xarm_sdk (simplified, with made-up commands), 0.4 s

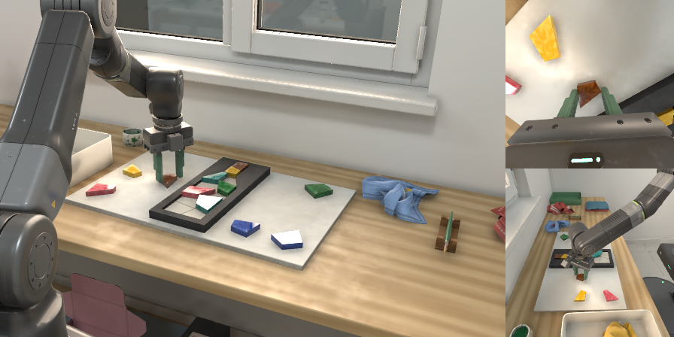R 676 182 33, 0 0 -100, 89 -46 0, 43. Base. Camera -330 -565 605, 81 42 -41, 47 -88 3
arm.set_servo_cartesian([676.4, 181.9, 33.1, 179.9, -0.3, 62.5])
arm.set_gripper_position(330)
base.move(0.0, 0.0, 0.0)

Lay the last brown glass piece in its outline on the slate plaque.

arm.set_servo_cartesian([676.2, 179.6, 50.2, 179.9, -0.2, 61.5])
arm.set_gripper_position(253)
